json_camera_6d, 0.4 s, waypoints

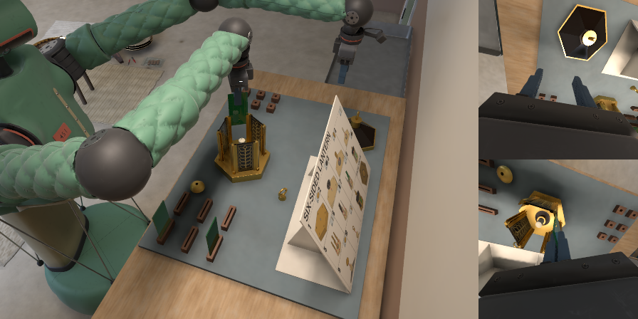R -5 -176 1076, 3 66 75, -16 -74 66, 2. L 335 -276 1170, 3 66 75, -36 71 -61, 58. Base. Camera 918, -3 -66 -75
{"right": {"position": [-0.005, -0.176, 1.076], "rotation": [-0.987, 0.139, -0.084, -0.160, -0.737, 0.657], "gripper": 0.002}, "left": {"position": [0.335, -0.276, 1.170], "rotation": [0.934, 0.247, -0.260, -0.357, 0.710, -0.607], "gripper": 0.058}, "base": [0.000, 0.000, 0.000]}

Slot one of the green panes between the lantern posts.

{"right": {"position": [-0.003, -0.134, 1.123], "rotation": [-0.987, 0.139, -0.084, -0.159, -0.738, 0.656], "gripper": 0.000}, "left": {"position": [0.335, -0.276, 1.170], "rotation": [0.934, 0.248, -0.259, -0.357, 0.710, -0.607], "gripper": 0.058}, "base": [0.000, 0.000, 0.000]}
